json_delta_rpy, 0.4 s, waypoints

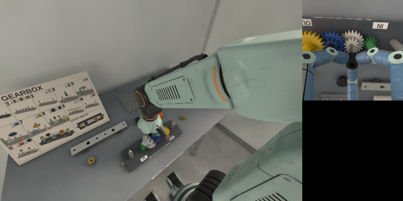R 260 7 89, 0 1 -100, 48 88 1, 13, tips 0 -15 132, 12 7 132, -12 7 132. Base. Camera 46 161 569, 58 -43 -69, -60 -80 0

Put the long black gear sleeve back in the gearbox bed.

{"arm": {"position": {"x": -1.2, "y": -1.6, "z": -8.0}, "rotation": {"roll": -0.5, "pitch": 0.3, "yaw": 0.0}, "grip": 0.00, "thumb": {"thumb_x": 0.0, "thumb_y": 4.7, "thumb_z": -2.4}, "index": {"index_x": -6.2, "index_y": -3.8, "index_z": -4.1}, "middle": {"middle_x": 6.2, "middle_y": -3.6, "middle_z": -4.0}}, "base": {"forward": -0.6, "left": -0.1, "turn_left": 0.0}}
